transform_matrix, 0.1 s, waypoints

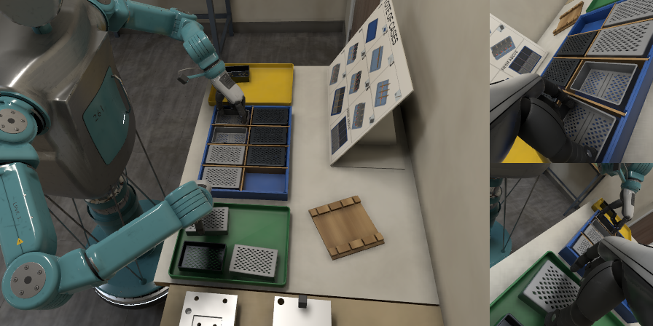R 428 -235 48, 0 0 -100, -9 100 0, 48, tips 15 4 124, 15 89 125, 6 44 75. L 452 121 27, -2 -1 -100, -88 47 1, 42, tips 17 -5 124, 20 -89 127, 6 -36 74. Base. Camera 647 -716 826, -13 63 -76, 99 11 -8
right matrix: -0.996 -0.085 -0.005 0.428 -0.085 0.996 -0.003 -0.235 0.005 -0.002 -1.000 0.048; gripper: 0.048; thumb: 0.015 0.004 0.124; index: 0.015 0.089 0.125; middle: 0.006 0.044 0.075
left matrix: -0.469 -0.883 -0.021 0.452 -0.883 0.469 -0.012 0.121 0.021 0.013 -1.000 0.027; gripper: 0.042; thumb: 0.017 -0.005 0.124; index: 0.020 -0.089 0.127; middle: 0.006 -0.036 0.074
base: 0.000 0.000 0.000

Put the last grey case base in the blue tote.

right matrix: -0.997 -0.075 0.000 0.421 -0.075 0.997 0.002 -0.236 0.000 0.002 -1.000 0.037; gripper: 0.047; index: 0.015 0.090 0.125; middle: 0.007 0.044 0.074
left matrix: -0.469 -0.883 -0.021 0.451 -0.883 0.469 -0.013 0.121 0.021 0.013 -1.000 0.026; gripper: 0.049; thumb: 0.016 0.000 0.125; index: 0.021 -0.094 0.126
